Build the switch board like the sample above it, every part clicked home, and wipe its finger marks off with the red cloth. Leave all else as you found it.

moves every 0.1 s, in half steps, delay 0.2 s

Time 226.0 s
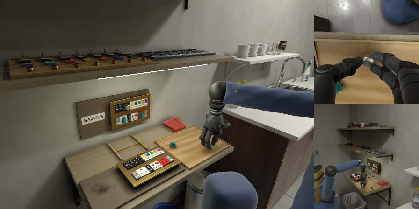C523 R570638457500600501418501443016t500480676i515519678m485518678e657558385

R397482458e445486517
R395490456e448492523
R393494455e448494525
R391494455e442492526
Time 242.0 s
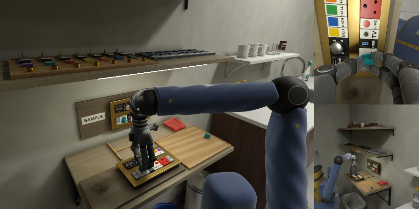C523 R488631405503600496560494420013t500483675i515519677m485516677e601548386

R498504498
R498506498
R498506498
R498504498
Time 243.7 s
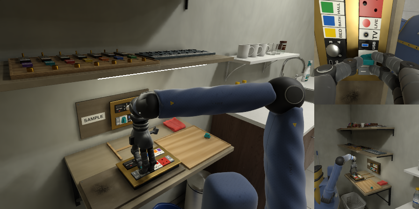C523 R488635405503600495559494420013t500482675i515519676m485516676e601549391

R498494498t500495501i500505502m500508502
R500482498502502500500t500485502i500513502m500516502
R504472499502504500500t500482501i500516501m500519501
R515476508502514500500i500513500m500516500
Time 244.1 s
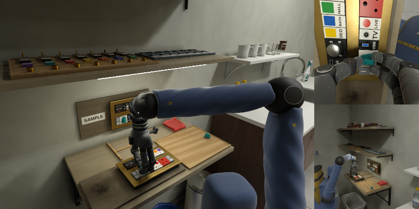C523 R488635405504600495559493420017t500480676i515521678m485519677e600549389

R527488524502526500500t500493500i500507500m500508500
R545498542500542500500i500502500m500502500
R559500554500554500500
R570502564500564500500e566518535
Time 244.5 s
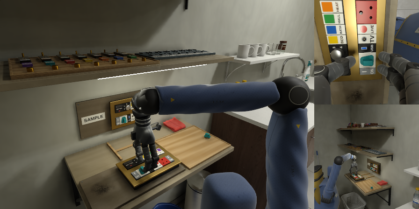C523 R492631409503600495547495412049t500464677i515536678m485536678e606549390

R577502569500572500500e569510511
R579502571500574500500e568510507
R579500569502574498500e563508498
R579502571502574498500e557506494
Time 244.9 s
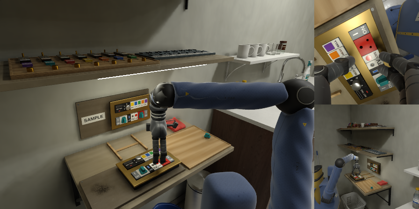C523 R508631424500600494500494400050t500463677i515535678m485536678e621552395

R579502571500572498500e555508497
R581502572500574498500e550506489
R581502574502574498500e545508492
R577500569502574498500e542512500
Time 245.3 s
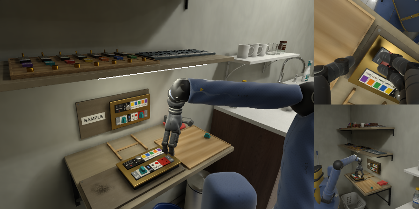C523 R525632440497600494448494415049t500463677i515535678m485535678e633554394

R577500571502574498500e536506491
R579502573500574498500e532506490
R579500571502574498500e534512505
R579500571502574498500e528508502
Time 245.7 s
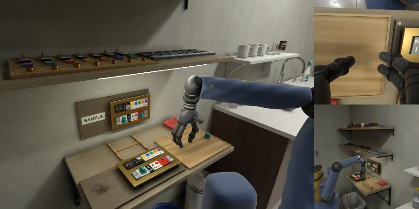C523 R543633456495600497411494456049t500463677i515535678m485535678e642556393

R579500571502574498500e517502492
R575498569502570498500e514506500
R570500564502566498500e516514514
R561500557502558498500e513514520
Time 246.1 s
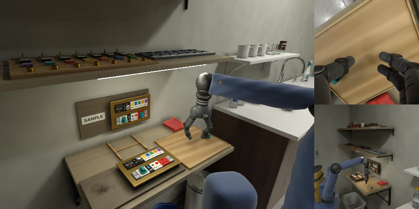C523 R560633472494600500401494509049t500463677i515535678m485535678e647558393

R554500550502552498500e503504506
R541496538502542498500e493492495
R530496528502532498500e492494497
R520498519502520498500
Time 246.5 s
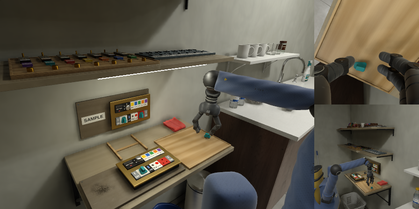C523 R573634484495600502413494549049t500463677i515535678m485535678e649559394

R513502512500512498500
R505500505500506498500
hold
hold
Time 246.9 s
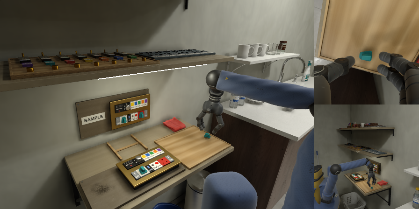C523 R578635488496600503421495561049t500463677i515535678m485535678e648559395

hold
hold
R498496498
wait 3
R498512498t500509500i500491500m500492500
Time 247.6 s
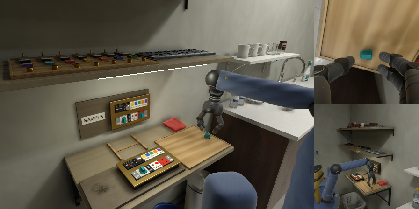C523 R578634488496600503421495561049t500463677i515535678m485535678e648559395

R498526498502500502500t500512500i500488500m500488500
R500534500t500512500i500488500m500488500
R500530498t500512500i500488500m500488500
R498520498t500506500i500495500m500495500
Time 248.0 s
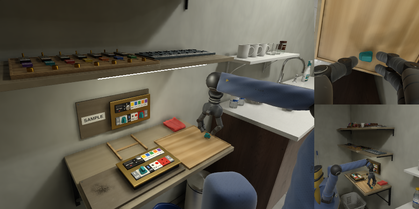C523 R578639488495600504421494561029t500474677i515525678m485526678e652562397

R496510497t500505500i500494500m500495500
R498504498500500500500t500502499i500498499m500499499
Rt500505498i500496498m500497499
Rt500507497i500494497m500495498
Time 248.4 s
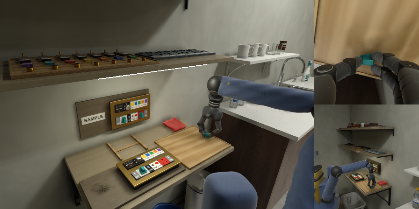C523 R578642488495600504421494561018t500480677i515520679m485520678e654563398

Rt500508497i500493498
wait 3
R498500498
R493492491500492500500
R484484484500482500500e487488488
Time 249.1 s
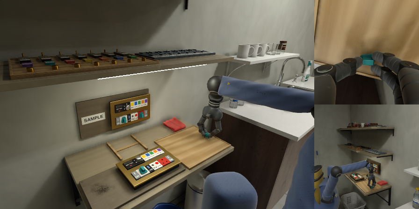C523 R578642488495600504421494561017t500481676i515520678m485520678e654563399

R472470472500468498500
R461460460500454498500
R448460449500440500500
R443466442500432500500e473474464
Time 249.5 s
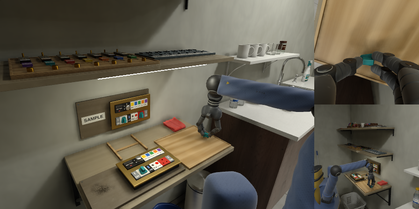C523 R574638484495600503412495546017t500481676i515520678m485520678e650559394

R440478439500426500500e470476466
R438488439500424500500
R437494441500426500500e490496499
R438494439500426500500e490496503
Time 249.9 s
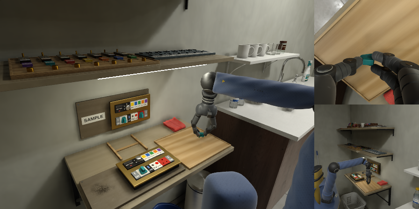C523 R562633472495600500400495497017t500481676i515520678m485520678e643554386

R438494439500426500500e484494496
R436494437498424500500e483498504
R436494437498426500500
R437494441498426502500
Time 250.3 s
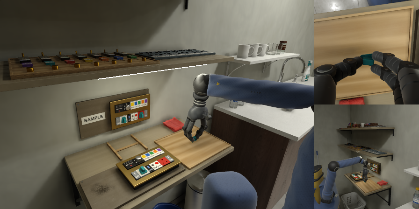C523 R549632459496600498417496444017t500481676i515520678m485520678e639552386

R438494439500426502500e479496505
R438494439500426500500e477496505
R438496439500426500500e473496506
R438494437500426500500e471496506
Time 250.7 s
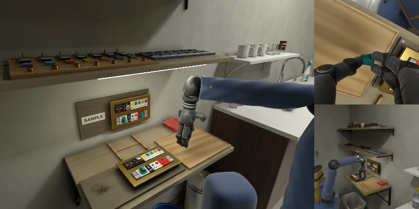C523 R535631446498600496459495409017t500481676i515520678m485520678e633550385

R440494439500426500500e466492495
R439494441498428500500e466492497
R443496446498434500500e469498506
R450496453500442502500
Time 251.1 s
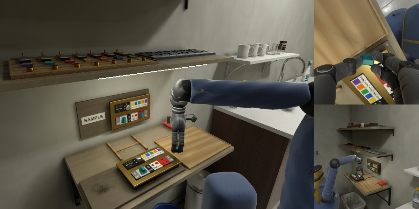C523 R522631433501600496514496401017t500481676i515520678m485520678e625548383

R461496460500454502500
R470496468500464500500e484498502
R477500477500474500500e488504516
R484500486498484500500e495506520
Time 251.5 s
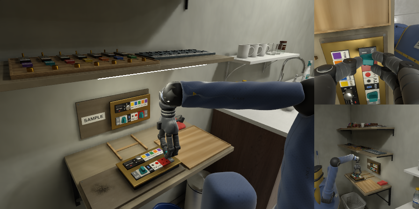C523 R513630424503600496551495414017t500481676i515520678m485520678e619547382

Re500504514
hold
R498498498500500500500
hold
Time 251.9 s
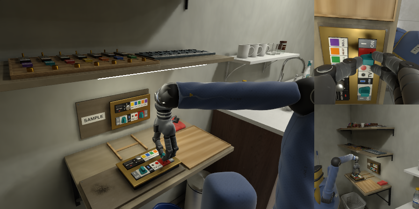C523 R510630422503600496560495420017t500481676i515520678m485520678e618547384

R498500498
R498502500500498500500
R498504500500494500500
R498504500
R498504498
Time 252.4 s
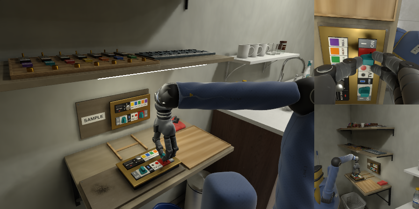C523 R510631422503600496561495421017t500481676i515520678m485520678e618548385

R498504498
R498504498
R498506498
R498506498
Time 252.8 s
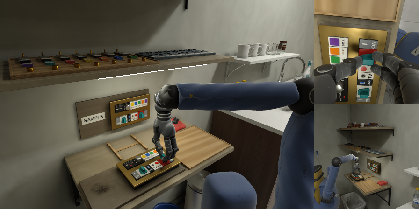C523 R510632422503600496562495422017t500481676i515520678m485520678e618548386

hold
R498500498
hold
hold
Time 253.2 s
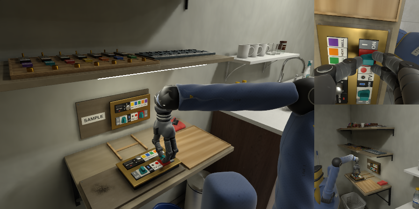C523 R510633422503600496562495422017t500481676i515520678m485520678e618548387

R498504498
R498508498
R498514498
R498516498
R498524498
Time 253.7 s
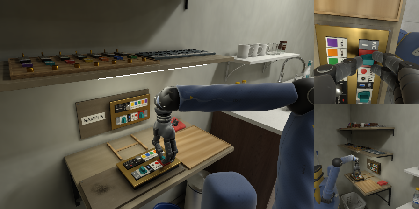C523 R510635422503600496562495422016t500481676i515520678m485520678e619549389

R498532498
R498532500
hold
hold
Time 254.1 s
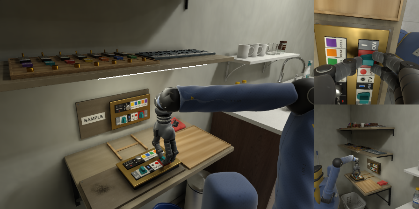C523 R510636422503600496562495422017t500481675i515521677m485520677e619549390

R498512498502500500500t500506499i500493499
R498494498502500498500t500496501i500502501m500503501
R498480498504500499500t500478502i500519501m500519501
R498468498506498501500t500467502i500528501m500528501
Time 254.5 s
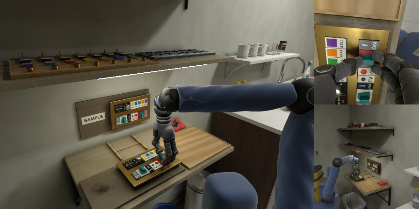C523 R510635422504600496562495422017t500481676i515521678m485521678e618549388

R503470508508494501500t500470500i500528500m500528500
R506480529506490499500e486486466
R510492560505482497500t500493499m500508499
R515498585505474497500
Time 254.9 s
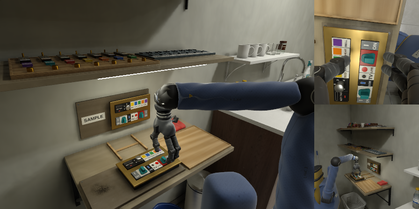C523 R511630425504600500565498424079t500448677i515550679m485550678e616546381

R521502602506468497500e474502513
R521502610506464497500e474508527
R523504616506464497500
R523502616508464497500e476508531
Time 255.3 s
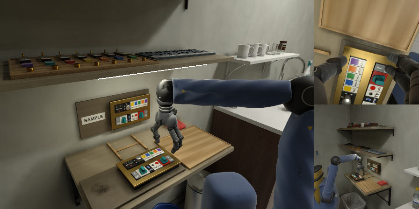C523 R515630446505600504580498441083t500446676i515552678m485552678e610546382

R523502614508464497500e482514542
R523502616508464497500e482514540
R523502616508464497500e487520551
R523502616508462499500e492524557
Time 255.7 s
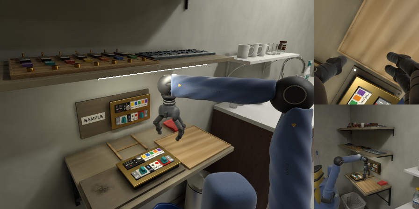C523 R520631472505599509593499464084t500446676i515553678m485553678e605549389

R523504616508462499500e494528560
R523502616508464499500e495530564
R523502614506464499500e492530561
R523502610506466501500e493536566
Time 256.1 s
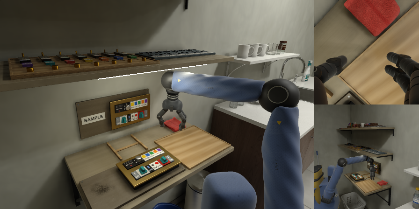C523 R525632497502599514600499491084t500446676i515553678m485553678e603554401

R519502599506468501500e494536560
R517502585506474501500
R511502564504480501500
R508504547504484501500e495522536
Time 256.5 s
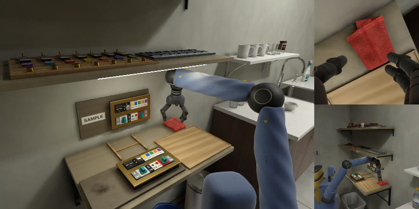C523 R530633519498599516599500514084t500446676i515553678m485553678e600560412

R504512527e507522535
R501516508e516518528
Re510512517
hold
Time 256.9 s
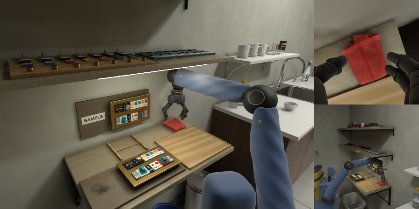C523 R531636526496598517598500521084t500446676i515553678m485553678e601564418

R498496498
hold
hold
R498498498
